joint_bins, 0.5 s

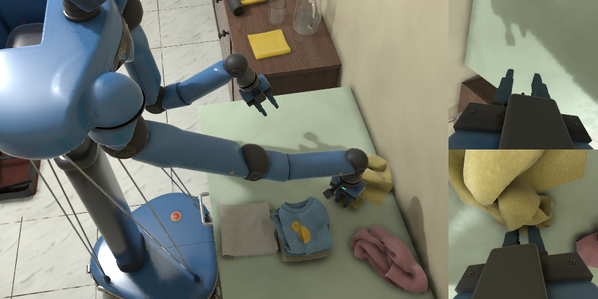R joints -4 48 31 0 -79 -36, 678 -175 813, 0 0 -100, 64 -77 0, 20. L joints -11 0 127 0 -98 -68, 489 138 951, 47 -9 -88, -87 -22 -44, 36. Torso joints 685. Base. Camera 258 -890 2172, 4 58 -81, 99 -13 -5

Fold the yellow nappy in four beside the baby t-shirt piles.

130 140 104 128 140 126 20 128 128 128 128 128 128 98 128 128 128 128
